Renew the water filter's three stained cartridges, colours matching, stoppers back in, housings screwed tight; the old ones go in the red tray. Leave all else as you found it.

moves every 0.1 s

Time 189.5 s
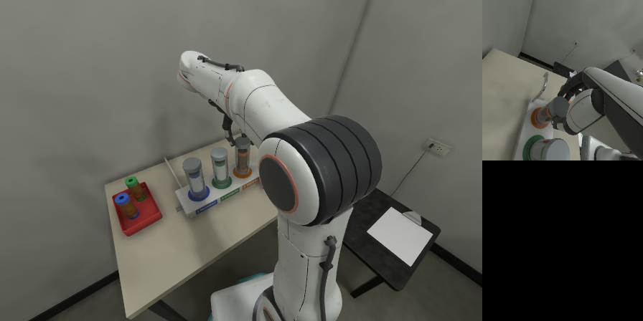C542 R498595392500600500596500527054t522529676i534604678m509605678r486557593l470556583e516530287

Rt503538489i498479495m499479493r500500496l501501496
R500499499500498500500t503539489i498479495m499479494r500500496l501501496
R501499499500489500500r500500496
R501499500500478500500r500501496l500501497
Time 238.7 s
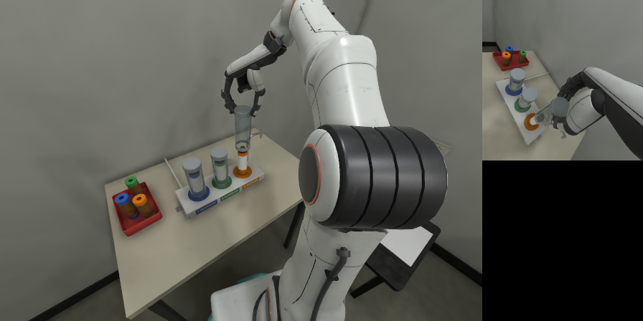C542 R498565391501600500411501545052t521530676i534602678m508603678r485560580l469559572e526529283

R500535498
R501541499
R501543499
R501539499
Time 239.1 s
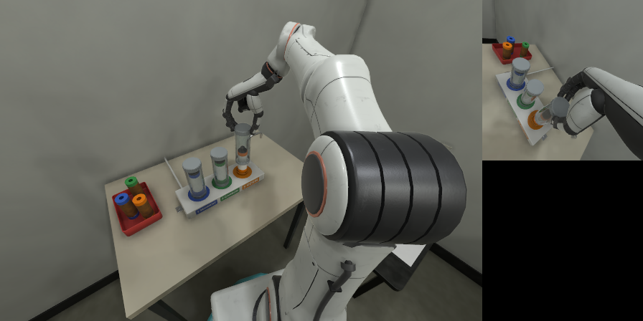C542 R498583391501600499411501545052t521530676i534602678m508603678r485560580l469559572e526528279

R500530499
R500522499
R500514499
R501510499
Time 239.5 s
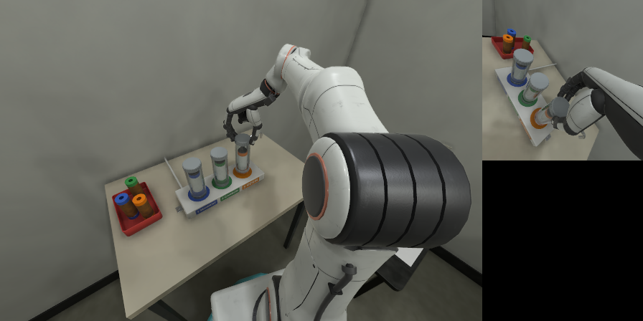C542 R498593391501600500411501545052t521530676i534602678m508603678r485560580l469559572e526528278

R501506499
R500505499
R500504499
R501504499
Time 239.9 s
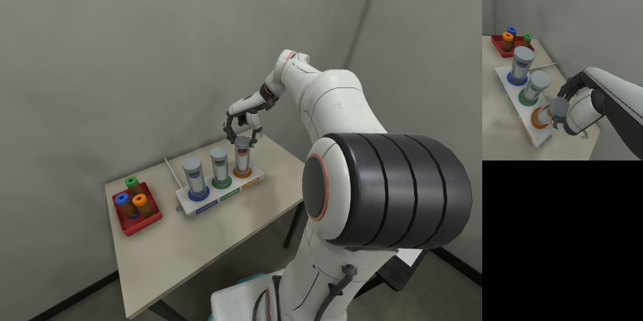C542 R498595391500600500411500545051t521530676i534602678m508603678r485560580l469559572e526528278

hold
hold
R501502499500511500500
R501502499500522500500
R501502499500528500500
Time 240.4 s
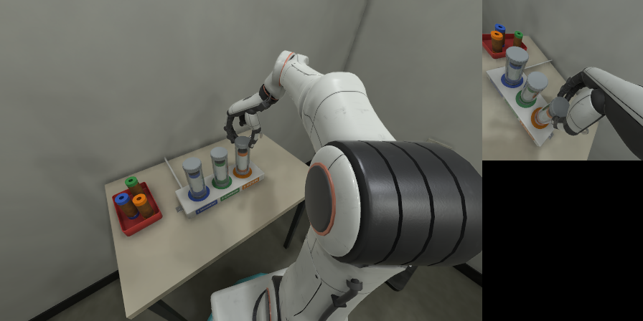C542 R498595391500600500419501559051t521530676i534602678m508604678r485560580l469559572e526528273

R501502499500531500500
R501502499500531500500
R501502499501529499500
R501502499501527499500
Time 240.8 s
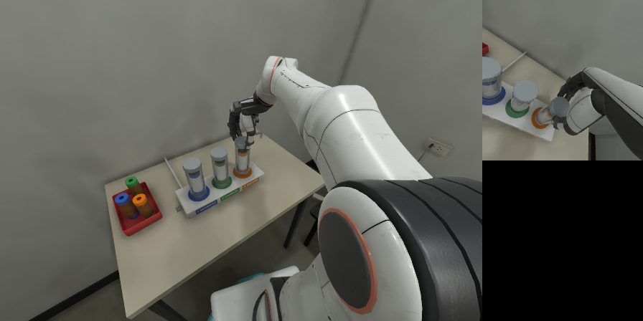C542 R498595391499600499448501586051t521530676i534602678m508604678r485560580l469559572e526528263

R501500499500520499500
R501496499500509500500
R501494499
R501494499
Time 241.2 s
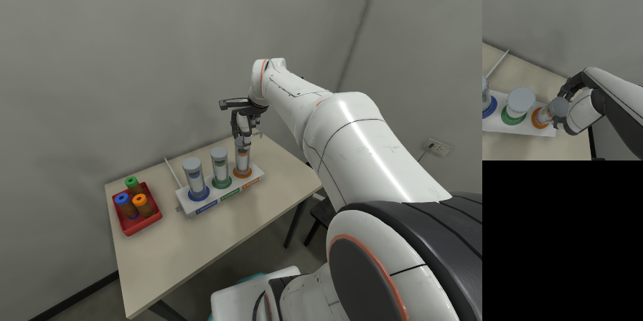C542 R498595391499600499469501595051t521530676i534602678m508604678r485560580l469559572e527528260

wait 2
R500497499t501520496i499490498m500489497
R500499499t499500500i500499500m500499500
Rt500499500i500501500m500501500
Rt500499500i500502500m500501500
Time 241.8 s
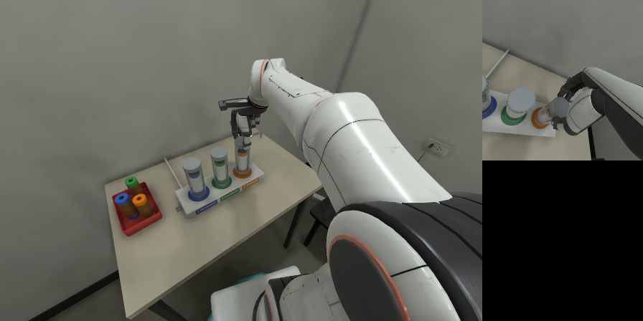C542 R498595391500600499470500595055t520528677i534604678m508605678r485560580l469559572e527528260

Rt500499500i500502500m500502500
R500499501t500498500i500502500m500502500
R499497508t501492500i500508500m500508500r500500504l501498504
R495496514t501490500i500509500m501509500r500498505l500498504
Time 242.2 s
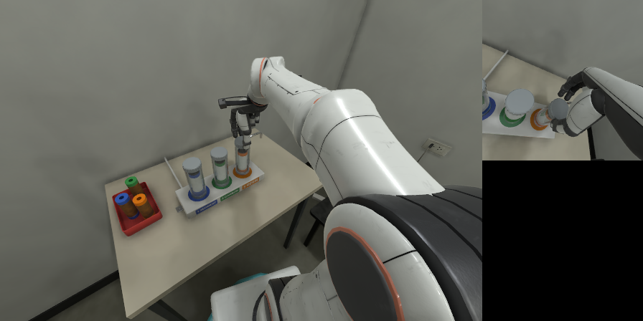C542 R497594394500600499470501595070t521519677i534610678m508612678r486560582l469558575e526528261

R485498511500498499500t501493500m501506500r501496506l501497508
R475499507500495500500r500498507l500499505
R472499511501493500500t502506500r500499506l500500504
R478499519501493500500t501509500r500501505l501500502
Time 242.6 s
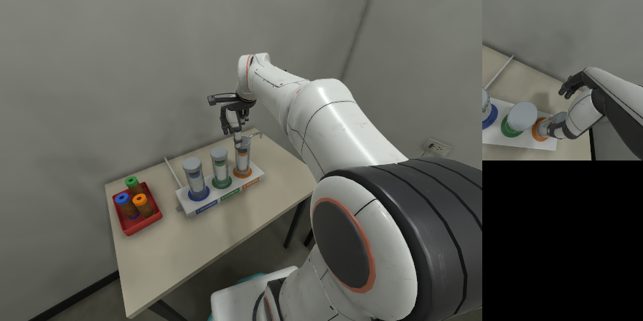C542 R487594398501600499463501593084t525509677i534614678m509615678r486557590l469556581e526528268

R488500525500492501500t498512499r500500503l501500502
R499500527500492501500t495512499r500500503l501500502
R511500524501492500500t492508499l500500502
R520500518501492500500t489502500
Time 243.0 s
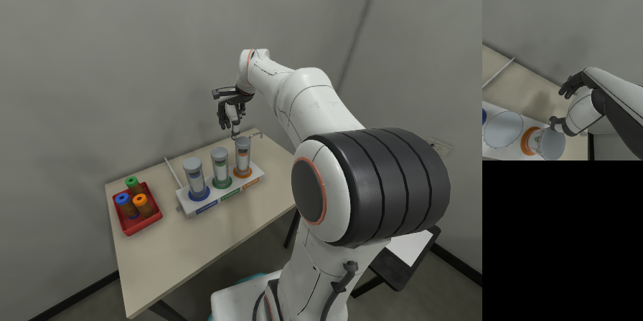C542 R487594408501600499453501588066t525527676i534614678m509615678r486557594l469556584e524528280

R526500508501492501500t489496500l501499501
R527500497501493501500t492493500l501499501
R524501486500493500500t495489501
R518500477500493500500t499489501
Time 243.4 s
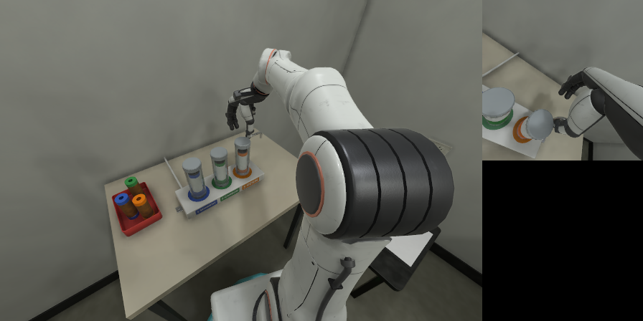C542 R497594406500600500443501582070t514523676i534614678m509615678r486557594l470555585e525528280

R508500472500493500500t503490501
R498500470500493500500t505492501
R486500473499493500500t508495501
R477500477499493500500t508499501
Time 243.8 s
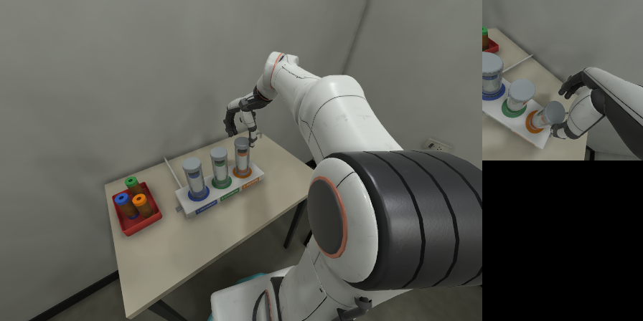C542 R495595395500600500435500576083t517510677i534614678m509615678r486557594l470555585e525528271

R471500487499493500500t508503500
R469500497499493500500t506507500
R473501509499493500500t503509500
R479500518500493501500t500511500
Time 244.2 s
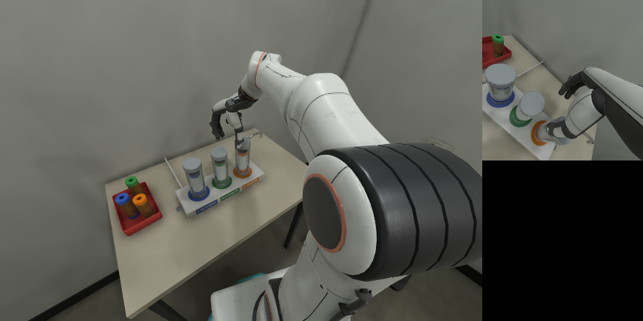C542 R483595395501600499427501568081t528512677i534614678m509615678r486557594l470555585e525528273

R489501524500493501500t496511500
R499501527500493501500t493508500
R511501525501492500500t489504500
R520501520501492500500t488498500
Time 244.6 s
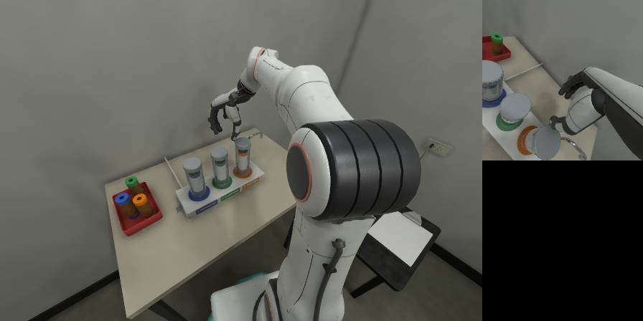C542 R483595404501600499421501562065t526528676i534614678m509615678r486557594l470555585e524529286

R526501508501492501500t491493500
R529501498501492501500t493489500
R525500486500493500500t498486500
R518500480500494500500t502488500
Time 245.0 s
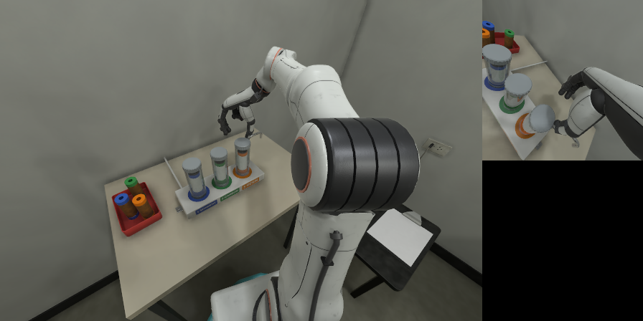C542 R494595403500600500414500551073t513520676i534614678m509615678r486557594l470555585e525530288

R510500485t505490501
R504499494t507495501
R500500499499500499500t506499501
Rt506501500
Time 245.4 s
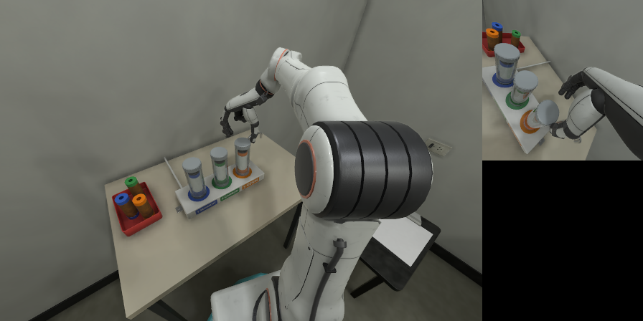C542 R495595400500600500413500549081t518512676i534614678m509615678r486557594l470555585e526529285

R500500498t505503500
R500500490t505504500
R499501482t505505500
R495500478t505506500
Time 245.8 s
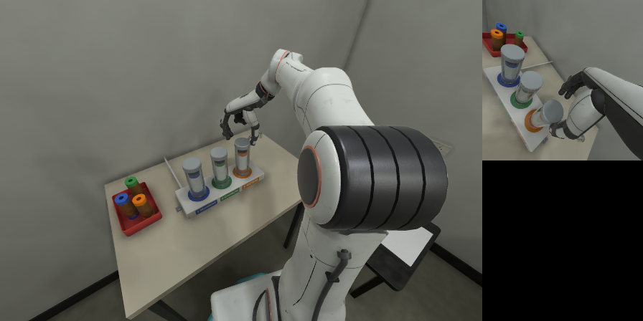C542 R495596396501600500413501549081t520512676i534614678m509615678r486557594l470555585e526529282

R493500480t506507501
R502502488t505509501
R513503495t503509500
R513503500t500506500
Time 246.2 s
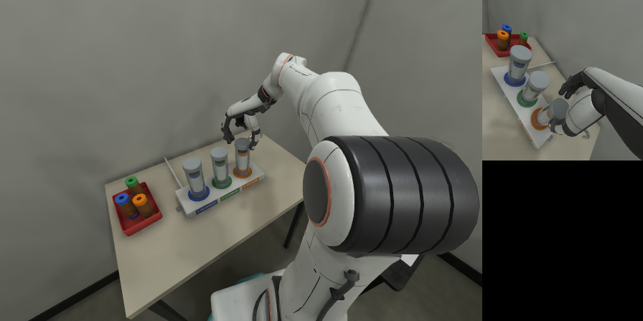C542 R498597391501600500413500549072t525521677i534614678m509615678r486557594l470555585e526528277

Rt497500500
Rt497497500
R500499499t497497500
hold
hold
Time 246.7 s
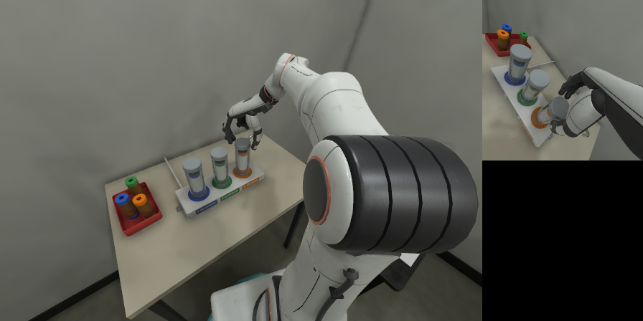C542 R498597392501600500413501549074t522519677i534614678m509615678r486557594l470555585e526528277

hold
R501500500
hold
R501499499
R501499499
hold
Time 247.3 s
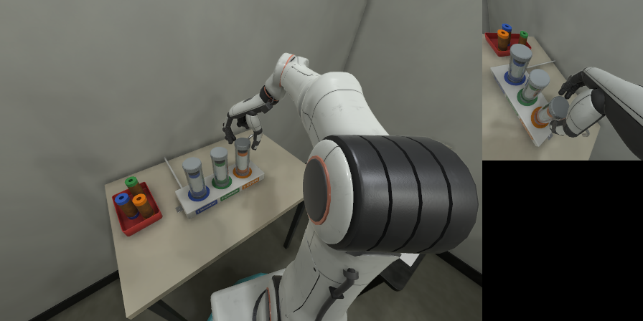C542 R498597392501600500413501549074t521519677i534614678m509615678r486557594l470555585e526528277

Rt500505500i500495500m500494500
hold
Rt500505500i500495500m500494500
Rt500504500i500495500m500494500
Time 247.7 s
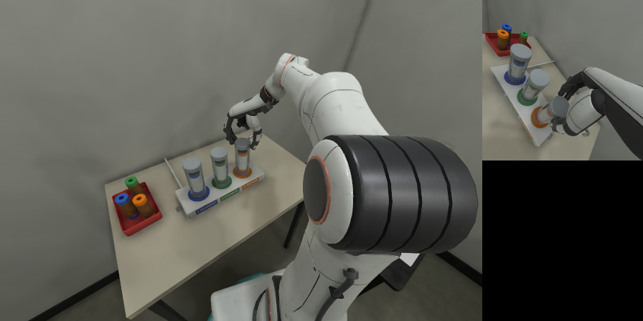C542 R498597392501600500413501549063t521524677i534609678m509608678r486557594l470555585e526528277

Rt500504500i500495500m500494500
Rt500504500i500495500m500494500
Rt500504500i500495500m500500499
Rt500501499i500499500m500498499
Rt501515497i499493498m500491497r500500498l500501498
Rt502529493i498486497m499484496r500500496l501500496
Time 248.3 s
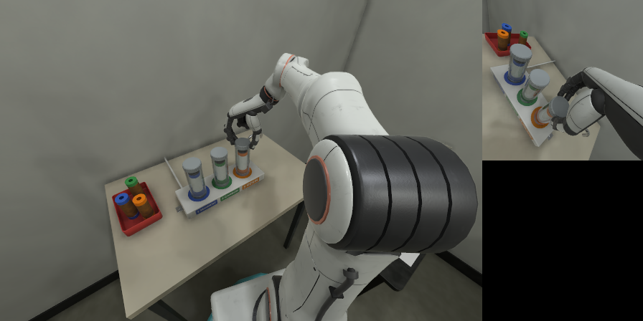C542 R498597392501600500413501549055t522528676i534604678m509605678r486557594l470556584e526528277

Rt503539489i498480496m499479494r500500496l501501496
Rr500500496l501501496
R500499499500506500500t503539489i498480496r500500496l501501496
R500499499500516500500r500500496
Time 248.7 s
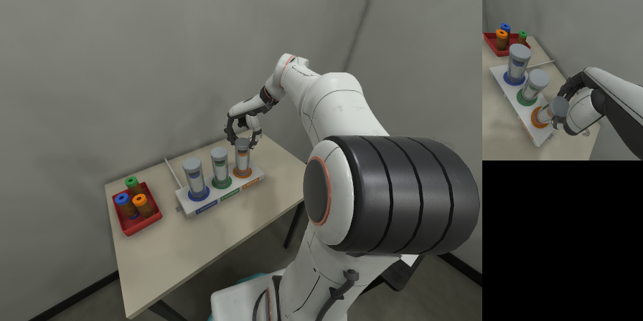C542 R498597392500600500415500552052t521530676i535603678m509603678r486557588l470557579e526528276

R501499499500525500500r500501496l500501497
R501499499500529500500r500501496l500501497
R501499499500530499500
R501499499501529499500r499501497l500501497
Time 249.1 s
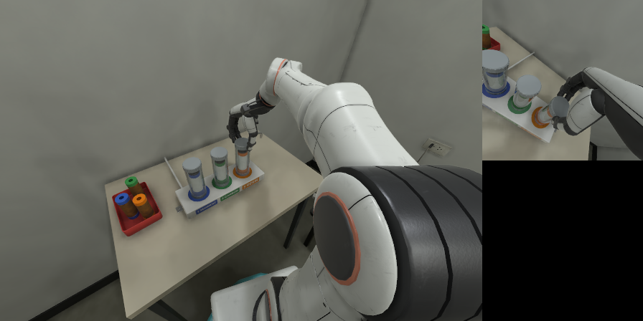C542 R498597392500600499438501579052t521530676i535603678m509603678r487557584l470558575e526528266

R501499499501527499500
R500499499501526499500r499502498
R500499499500526499500
R500499499500526499500
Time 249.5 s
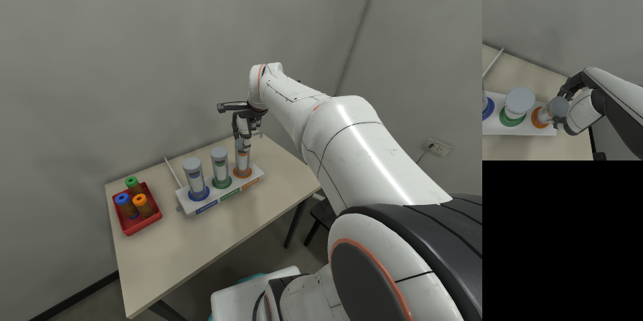C542 R498597392499600499480501598052t521530676i535603678m509603678r486559581l469559573e527528259

R501499500500527499500t505539489m500480493r500502498l500501499
R501499499500528499500
R500499500500529499500
R500499500500531500500
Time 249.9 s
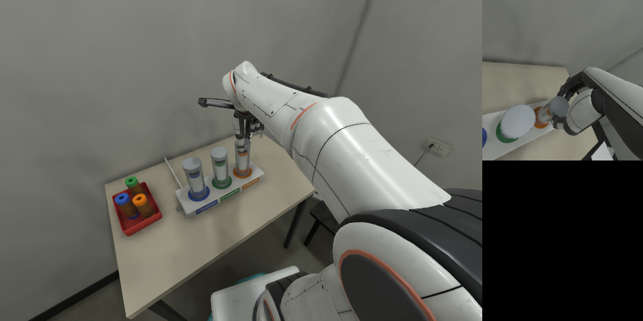C542 R498597392499600500522500597052t521529676i535603678m509603678r486561579l469560572e528528260

R500499500499535500500
R501499500499539499500
R501499500499540499500
R501499500499540499500
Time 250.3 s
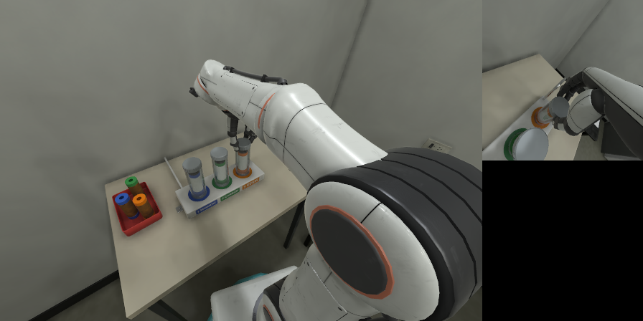C542 R498597392499600501570500571052t518530676i536602678m510603678r486561579l469560572e525528271

R501499500499540499500t509539489
R502500499498538500500t516539489i495482495m498479493
R502499498498531500500t523539489
R500499500498522500500t525539489m498482494
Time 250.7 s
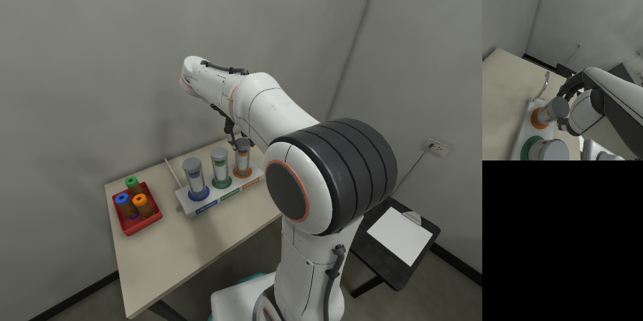C542 R499597391500600502596500528047t506532675i536601678m509600677r486561579l469560572e517530285

R499499501498514500500t528539489i495482495m499484495
R499499502499510501500t517536491i496483496
R499499503499509501500
R499499504499509501500
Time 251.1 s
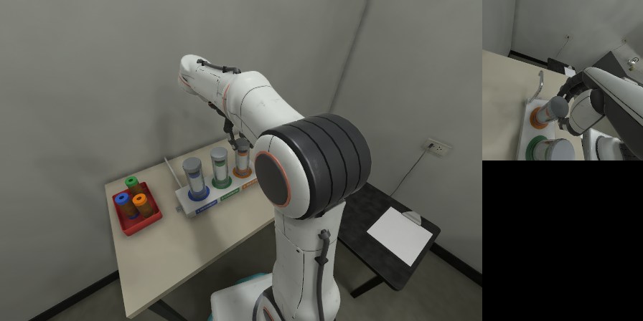C542 R499597391500600501599500514044t504534674i535601678m509599677r486561579l469560572e515531290

R499499503499508501500
R499499502499510501500t522534492m500484495
R499499502499515501500
R499498503499516501500t525533492i497483496m499484494
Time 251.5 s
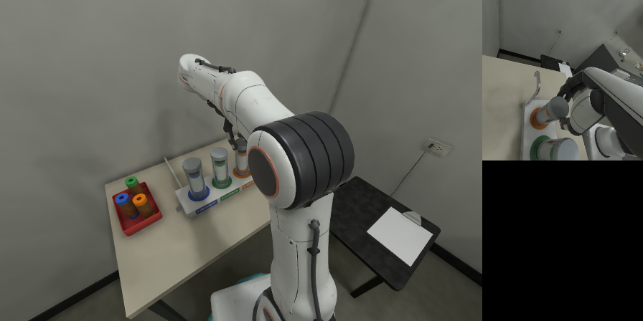C542 R499597391501600502600499500042t500536673i535601678m509599677r486561579l469560572e513532294

R499498503499512502500
Rt524531493
R500500500500499500500
hold
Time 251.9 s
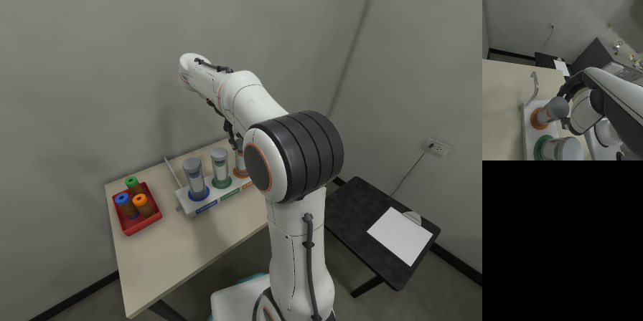C542 R499598391502600502600499495040t498538673i536601678m509599677r486561579l469560572e512533295

hold
hold
hold
R501499502498503501500t518523496i497487497m500489497
